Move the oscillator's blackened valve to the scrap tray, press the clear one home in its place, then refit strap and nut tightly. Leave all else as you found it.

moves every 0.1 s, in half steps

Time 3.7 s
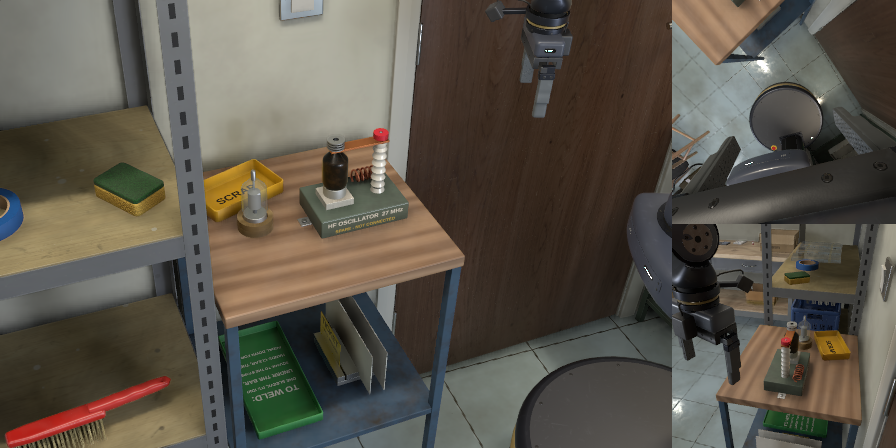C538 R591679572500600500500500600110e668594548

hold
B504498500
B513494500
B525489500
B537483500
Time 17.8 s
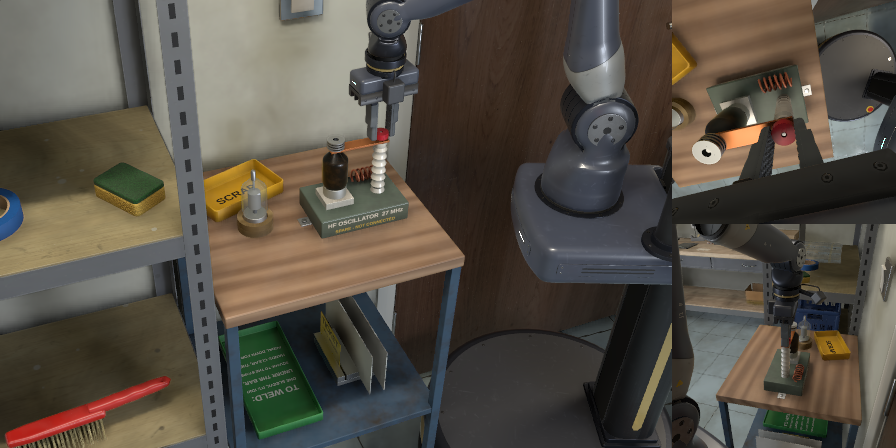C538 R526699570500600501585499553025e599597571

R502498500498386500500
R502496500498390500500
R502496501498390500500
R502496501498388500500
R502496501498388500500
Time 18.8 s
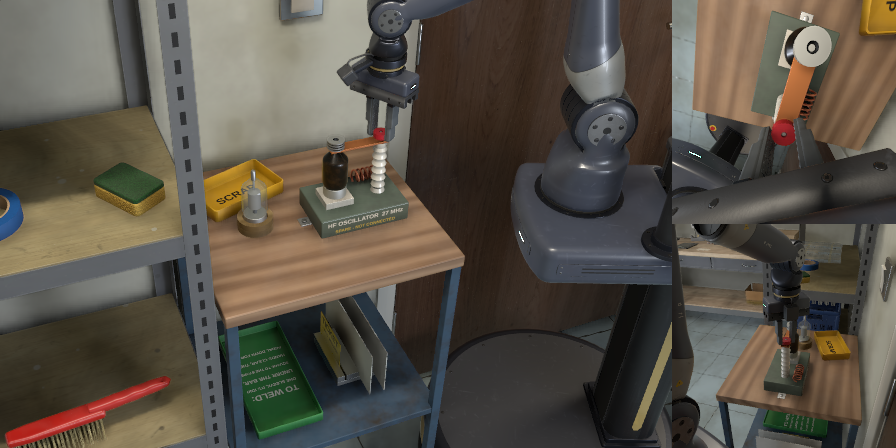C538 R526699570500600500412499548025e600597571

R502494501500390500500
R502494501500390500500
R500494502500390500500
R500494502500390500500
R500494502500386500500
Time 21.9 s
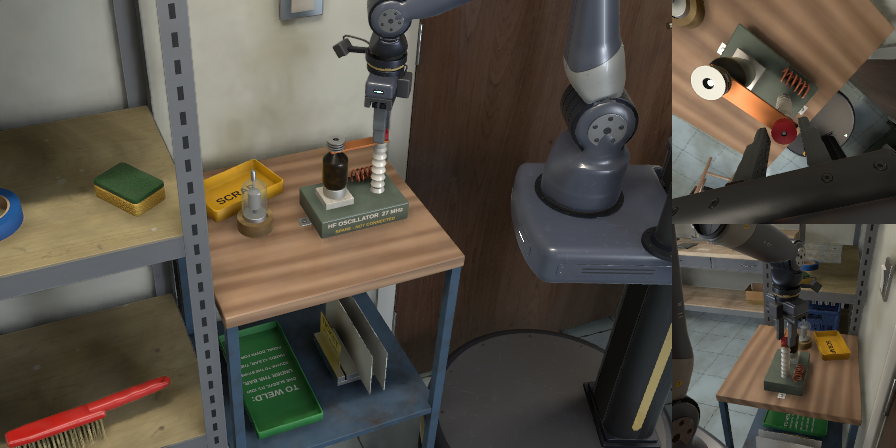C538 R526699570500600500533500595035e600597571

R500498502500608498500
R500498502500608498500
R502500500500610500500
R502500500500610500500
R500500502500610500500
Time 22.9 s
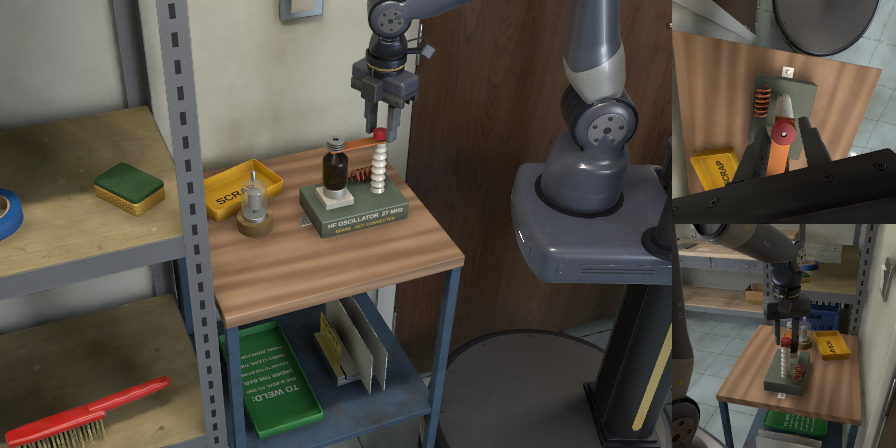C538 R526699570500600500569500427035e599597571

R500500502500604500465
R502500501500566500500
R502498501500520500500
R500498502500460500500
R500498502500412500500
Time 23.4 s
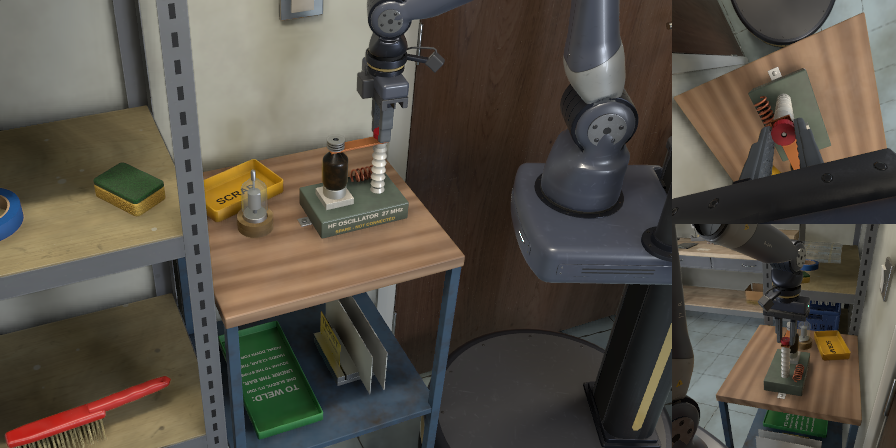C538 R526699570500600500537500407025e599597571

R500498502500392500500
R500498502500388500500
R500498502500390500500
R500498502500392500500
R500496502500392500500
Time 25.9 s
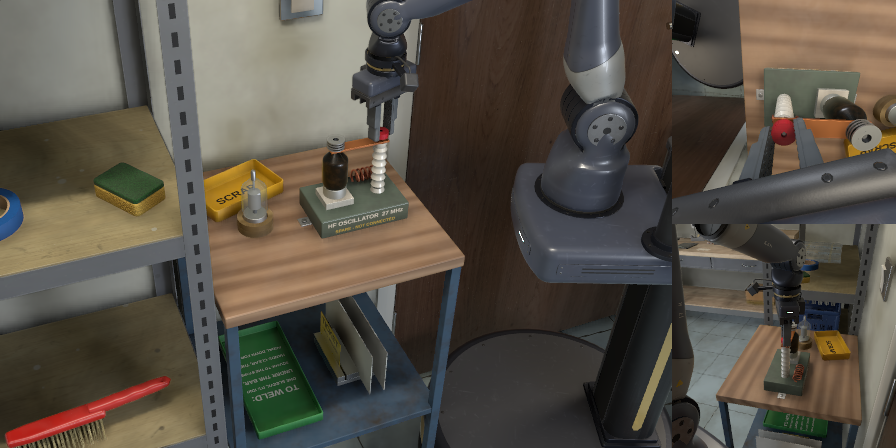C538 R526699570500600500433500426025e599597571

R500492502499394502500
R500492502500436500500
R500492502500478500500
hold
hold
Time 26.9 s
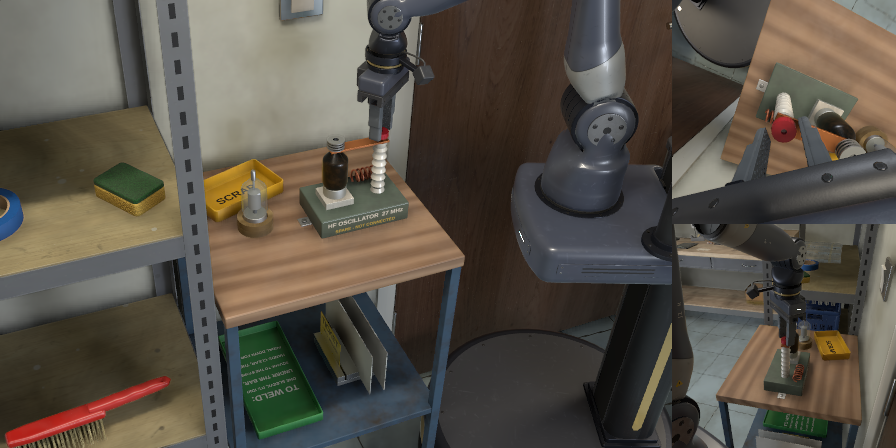C538 R526698570500600500445499417035e600597571

R502500501500608498500
R502500501500612498500
R502500501500610498500
R502500500500610500500
R500500500500610500500
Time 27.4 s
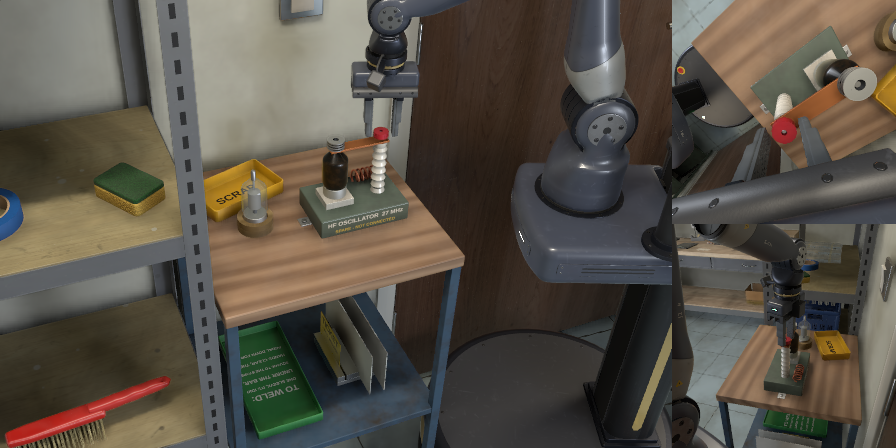C538 R526698570500600500400500504035e600597571

R500500500500610500500
R500500502500608498500
R502500501500610498500
R502500501500612500500
R500500500500610500500
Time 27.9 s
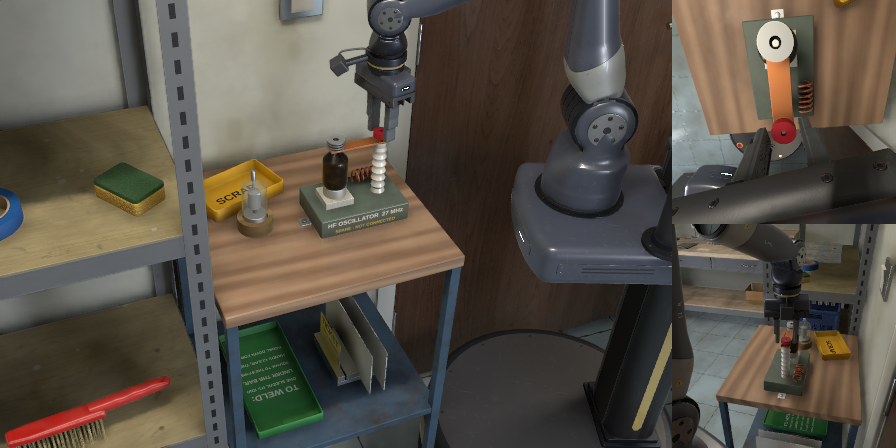C538 R526698570500600500452500588035e600597571

R500500500500610500500
R500500502500610498500
R502498501500610498500
R500498502500610500500
R500500500500612500500
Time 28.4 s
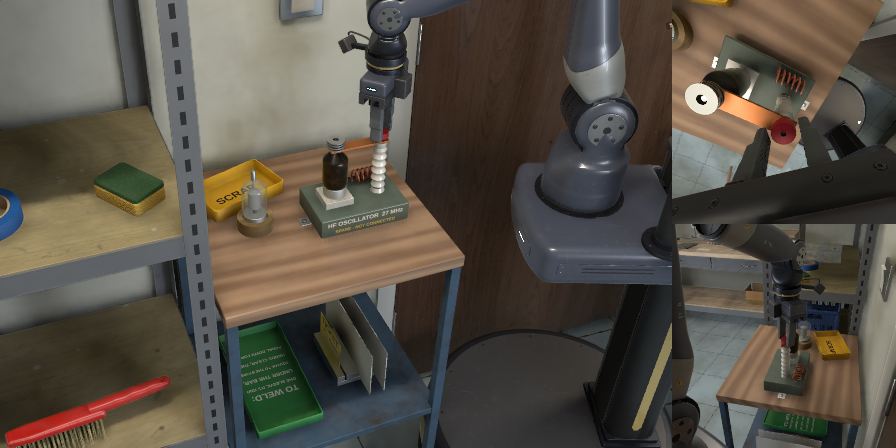C538 R526698570500600500551500586035e600597571

R502500500500610500500
R502500500500612500500
R500500502500608500500
R500500502500610500500
R500500502500612500500
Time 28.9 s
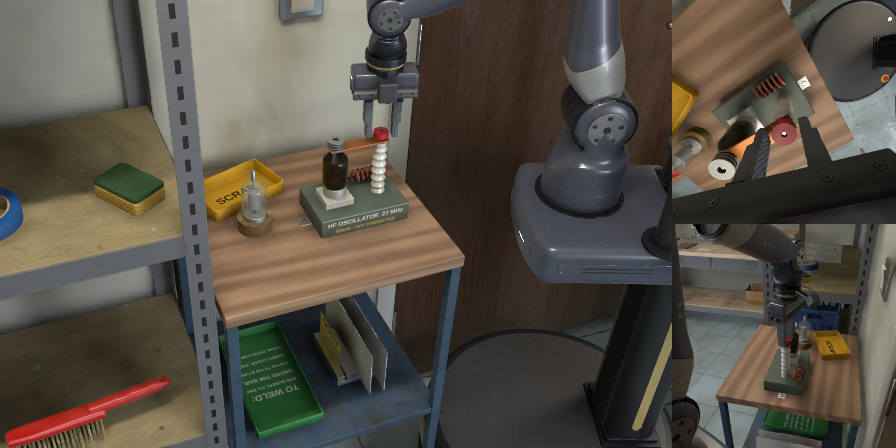C538 R526699570500600500600500502035e599597571

R502500500500612500500
R502500500500610500500
R500500502500610500500
R500500502500608500500
R500500500500602500465
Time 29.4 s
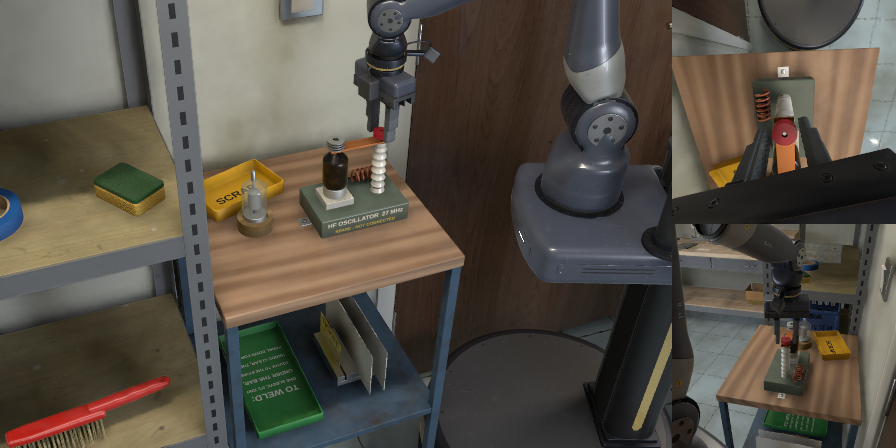C538 R526699570500600500552500415035e599597571

R502498500500566500500
R502498501500520500500
R502498501500460500500
R502498501500412500500
R502498501500392500500
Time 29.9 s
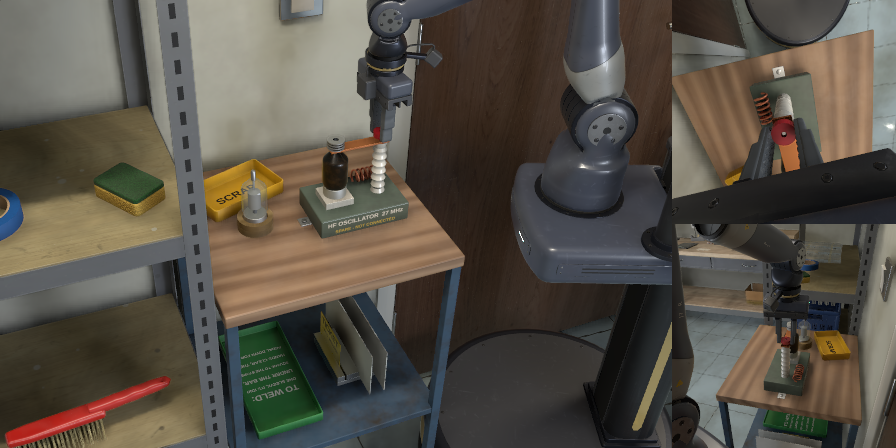C538 R526699570500600500555500416025e599597571

R502498501500390500500
R500498502500388500500
R500496502500390500500
R500496502498388500500
R500496502498388500500
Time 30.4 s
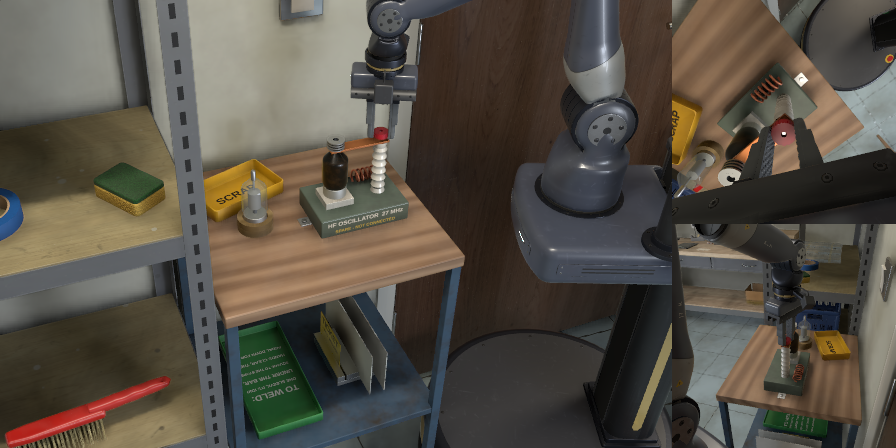C538 R526699570500600500600500504025e599597571

R500496502500388502500
R500496502499392502500
R500496502498392500500
R500496502499386502500
R500496502499388502500
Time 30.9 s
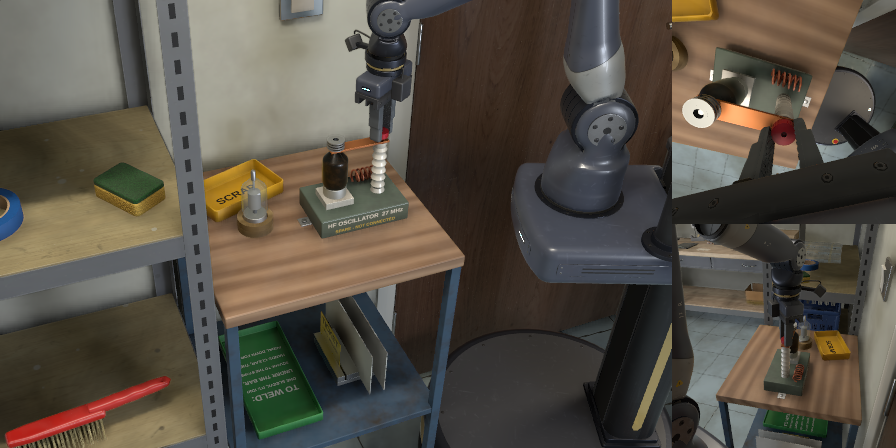C538 R526699570500600500548499588025e599597571

R500494502498388500500
R500494502498390500500
R500494502498388500500
R500494502498390500500
R500494502498390500500
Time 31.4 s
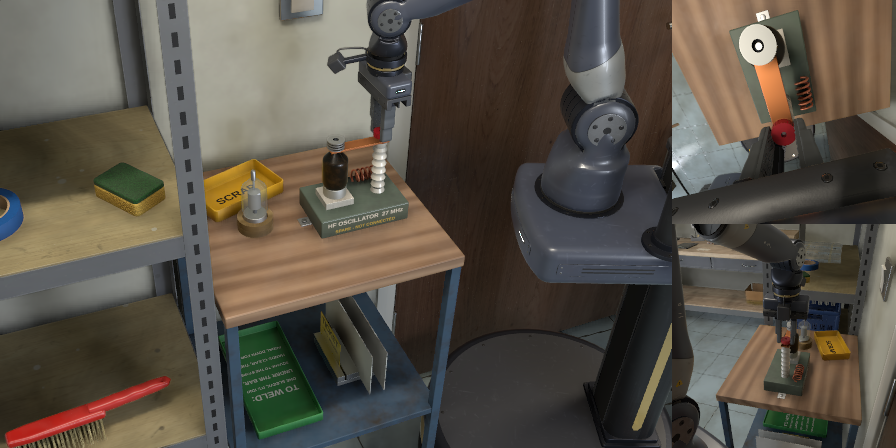C538 R526699570500600501448500586025e599597571

R500494502498388500500
R500494502498390500500
R500494502498390500500
R500494502500388500500
R500492502500388500500
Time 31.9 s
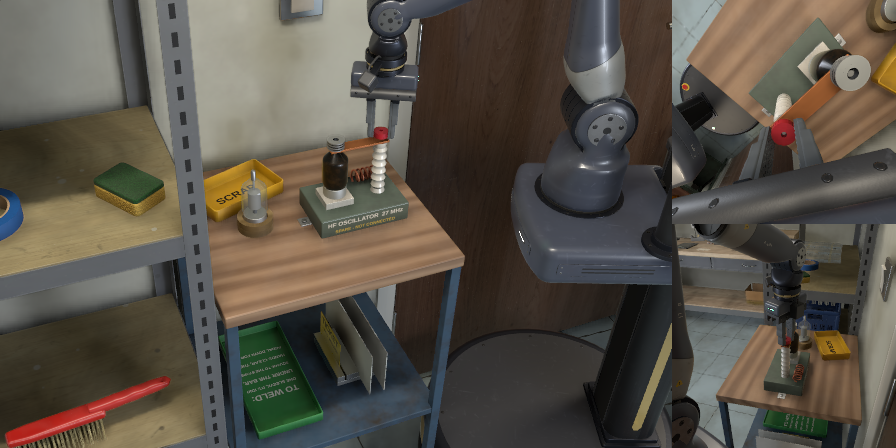C538 R526699570500600500400500500025e600597571

R500492502500388500500
R502492501500390500500
R502492501500388500500
R502492501500388500500
R502492501498394500500
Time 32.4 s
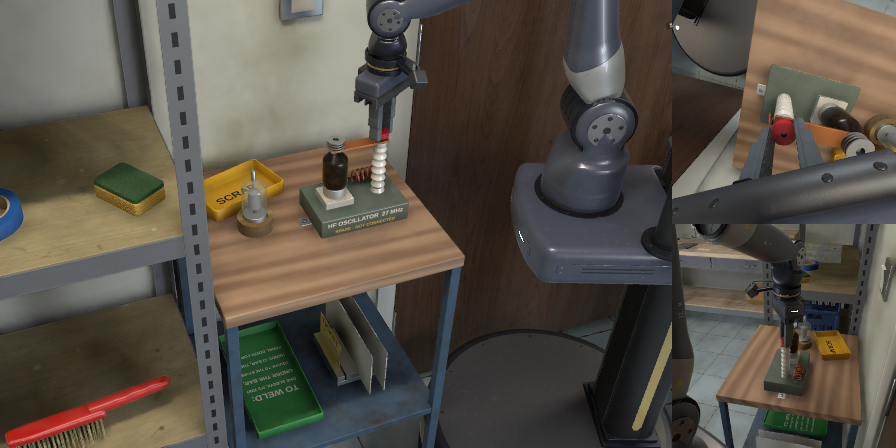C538 R526698570500600500449500414025e600597571

R502494501498432500500
hold
hold
hold
R500492500
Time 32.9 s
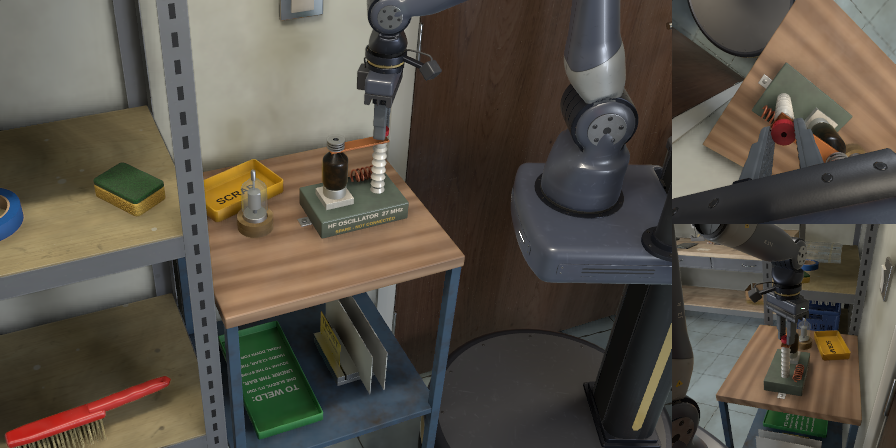C538 R526698570500600500477500403025e600597571

R500484500
R502476501
R504470499500502500500
R508470492500516500500
R515476480500534500500
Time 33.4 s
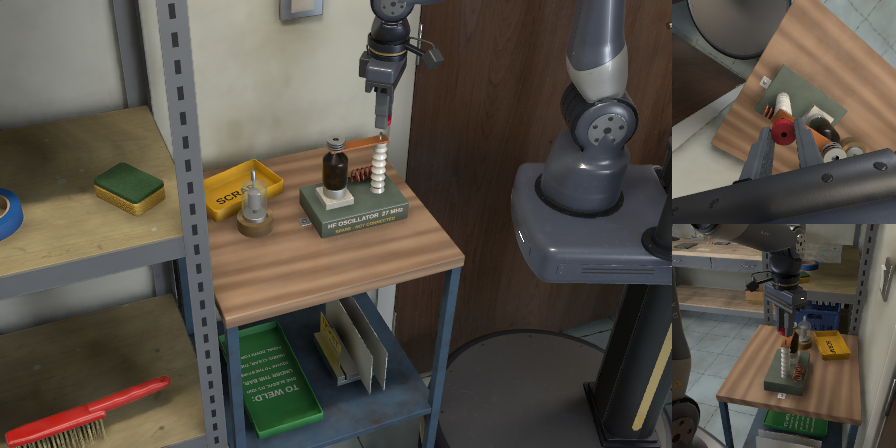C538 R527691568500600500469500405025e603596570

R526484464500560500500
R537494449500582498500
R543500442500596498500
R543500442500598498500
R540504446500598500500
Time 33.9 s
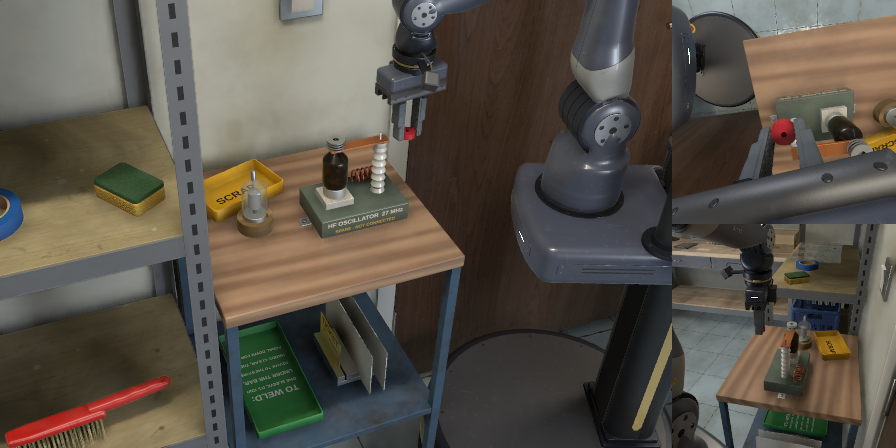C538 R537690554500600500410500456025e612595569

R535514452500596500500
R529528461498600499500
R522544472498600499500
R513562484500600498500
R504574493500598500500
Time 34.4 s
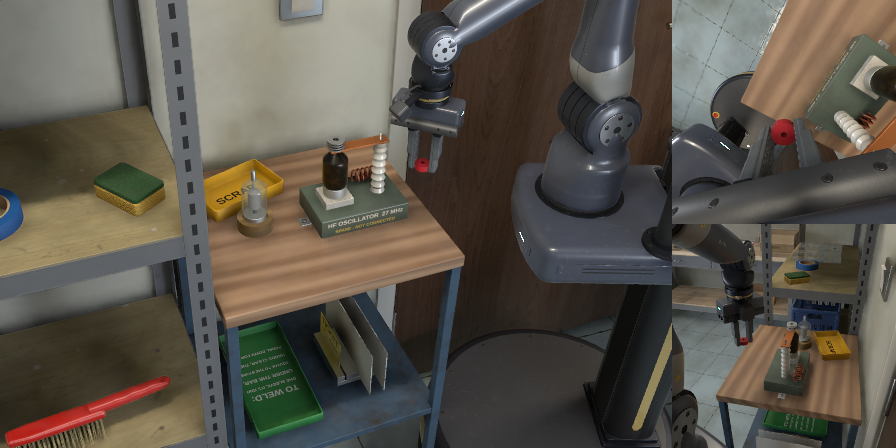C538 R543702546500600500411500545025e611595567

R501584498500598500500
R500584500500596500500
R500586502500598500500
R500586502500598500500
R500578502500588500500
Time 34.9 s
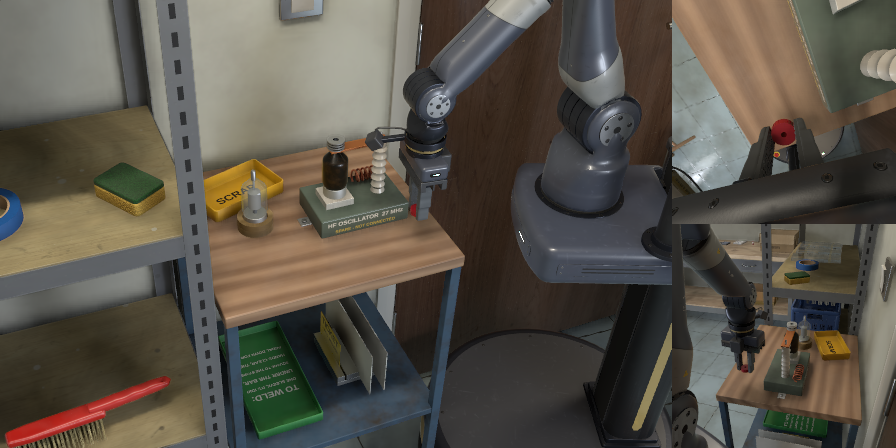C538 R543725546501600500479500598025e594599562

R500564502500574500500
R500550502500552502500
R502534501500528502500
R502522501498512500500
R500518502
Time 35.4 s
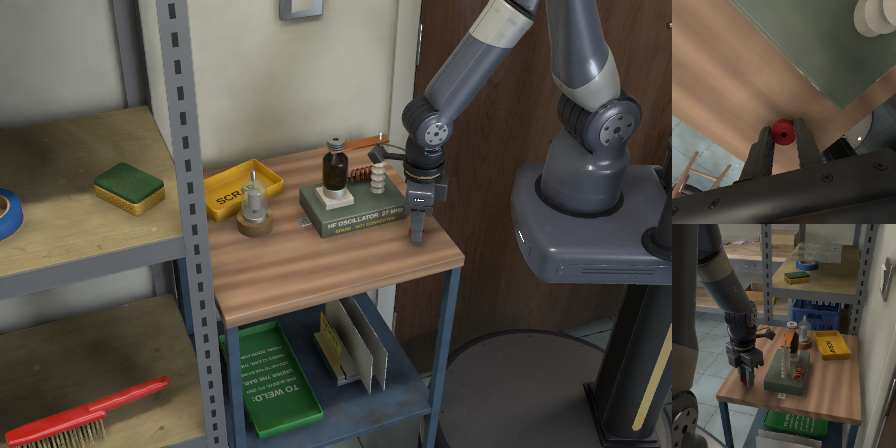C538 R543737546500600500513500599025e583603559

R500510500
hold
hold
hold
R500500502500500500521
hold
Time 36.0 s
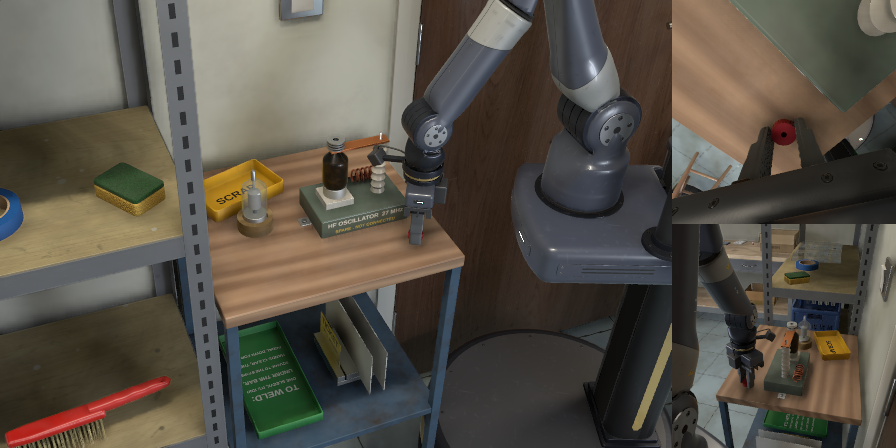C538 R543737546500600500514500599031e582604558

hold
hold
hold
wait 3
R500482502
R500458502500504500500
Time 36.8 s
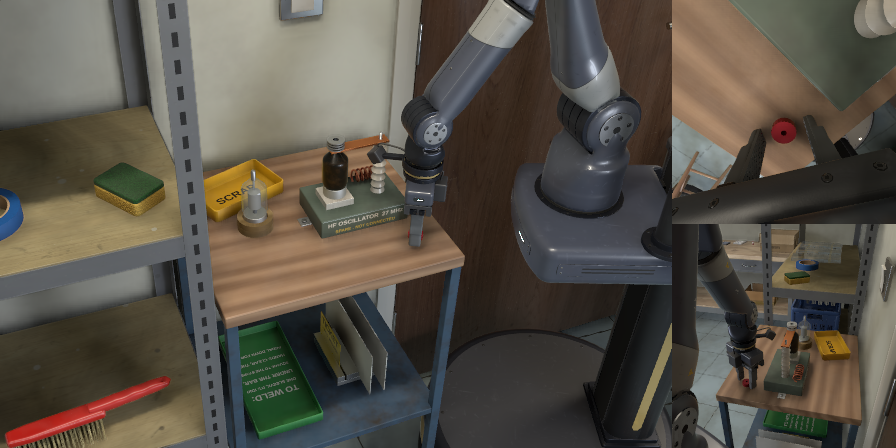C538 R543735546500600500514500599046e583603559

R502432501500522500500
R502414500500546500500
R502402500500566500500
R500398502500576498500
R499394502500582498500
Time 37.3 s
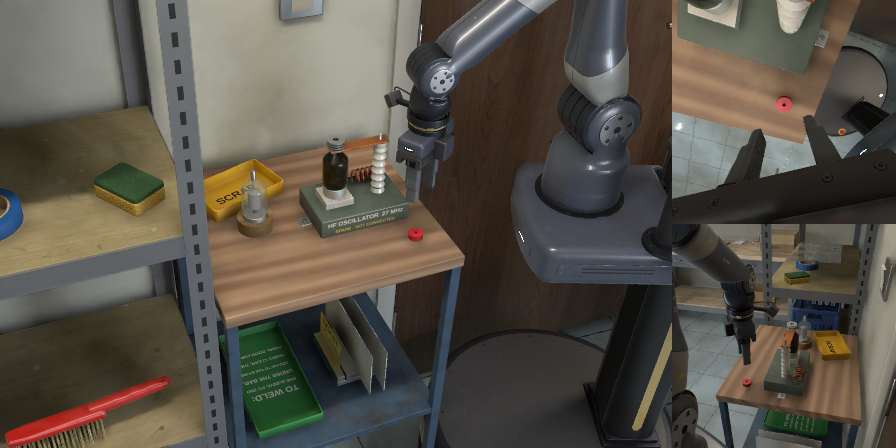C538 R543710546500600500562500578046e603596565

R493400504500580500500
R469416514500570500500
R441434528500554498500
R418464535500532498500
R407486540500514500500
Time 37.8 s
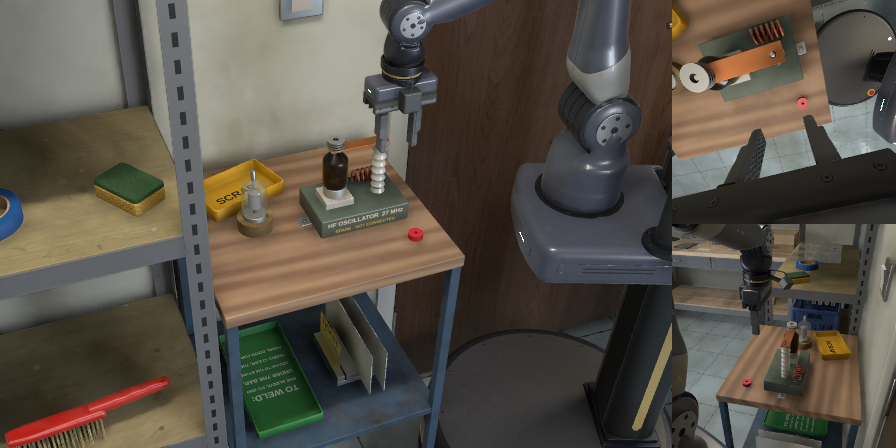C538 R529692552500600499592500539046e606596567

R406498543
R408500542
R422502534
R437508527
R461518518
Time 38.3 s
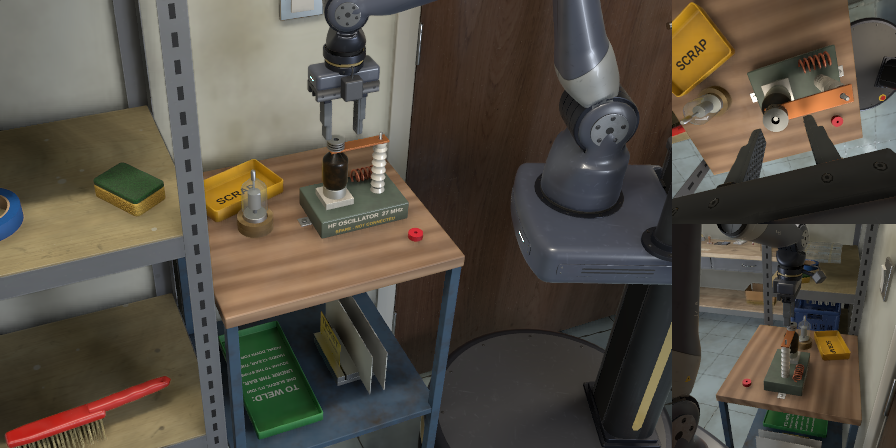C538 R508693561500600499592500538046e587601568

R482526509
R495528503
R500526502500500502460
R502516501500500500460
R502504501500500500460
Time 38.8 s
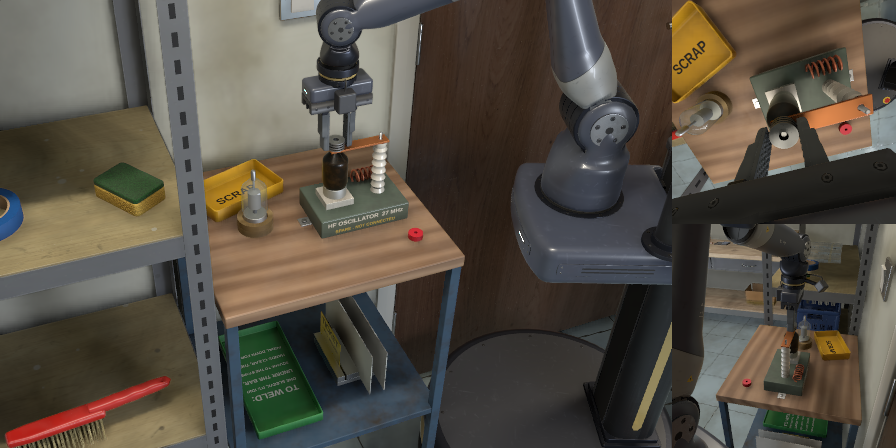C538 R506699561500600500592500538030e582603568

hold
hold
hold
R500494500
R500486500
R502478501
